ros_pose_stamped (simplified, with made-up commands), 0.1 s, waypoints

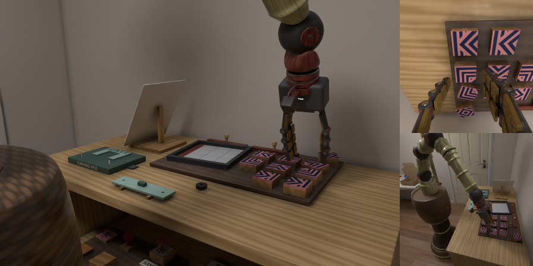R 705 -153 93, 34 6 -94, -17 99 0, 61. Base. Camera 14 -480 319, 70 68 -24, 69 -72 -1
pose: {position: {x: 0.7049, y: -0.1532, z: 0.0927}, orientation: {x: -0.085, y: 0.981, z: 0.014, w: 0.174}}
gripper: {position: 0.0607}
base: {forward: 0.0000, left: 0.0000, turn_left: 0.000}

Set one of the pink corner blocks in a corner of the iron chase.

pose: {position: {x: 0.7049, y: -0.1527, z: 0.0866}, orientation: {x: -0.085, y: 0.981, z: 0.011, w: 0.173}}
base: {forward: 0.0009, left: 0.0000, turn_left: 0.000}
